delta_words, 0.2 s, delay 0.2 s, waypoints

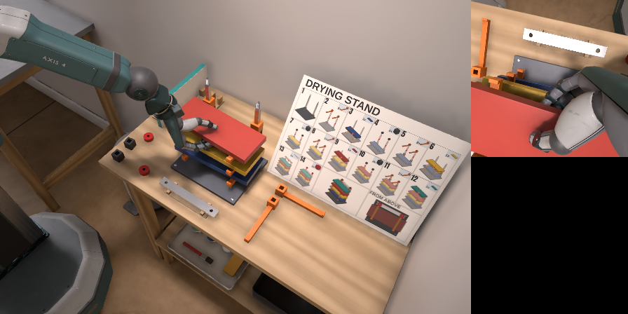R -64 706 619, 84 44 32, -36 89 -28, 33, tips 15 22 124, 24 71 125, 6 71 125. Base. Camera 874, 0 79 61, 100 -1 0

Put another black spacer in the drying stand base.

R left 20 near 30 tipaway 0 close 1t500500500i500500500m499501500 B500500500
